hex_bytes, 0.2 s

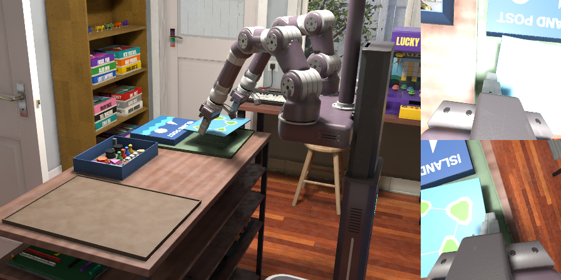R 109 647 2148, -39 89 23, 48 -2 87, 0. L -25 648 1896, -37 91 18, 47 2 88, 0. Base. Camera 738, 1 34 94, 100 -2 0

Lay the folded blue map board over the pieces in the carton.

8048017F7800800800FF88087FC7F8800800800FF7800800800
